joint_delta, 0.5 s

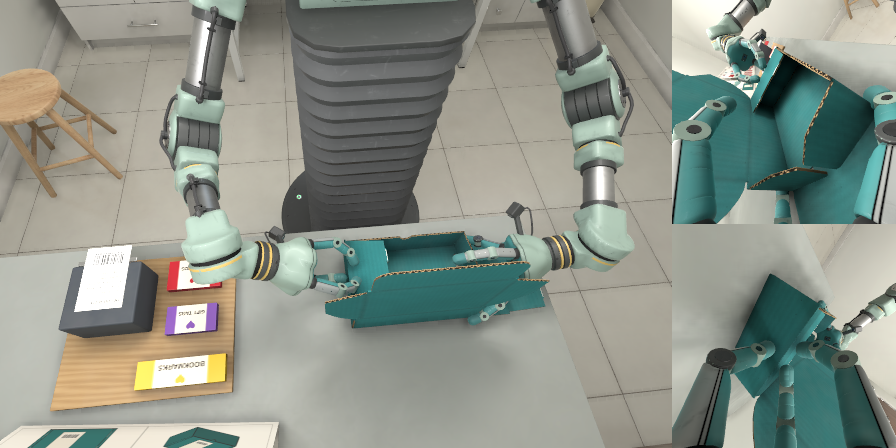R joints 27 24 -20 89 115 -103 -34, 487 -91 73, 0 82 -57, -1 57 82, 28, tips 0 -21 146, 18 14 147, -17 14 147. L joints 32 34 -40 69 146 -83 -10, 495 118 57, 2 -96 -26, -87 11 -48, 142, tips 0 95 138, 58 -34 149, -79 -48 140. Torso joints 434. Base. Camera 708 -139 697, -46 5 -89, 10 100 1

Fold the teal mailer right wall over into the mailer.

R551512411556416467631497t500500500i500488498m496490500 L497497502496501500495500t500505496i510494498m493498495 B500500500
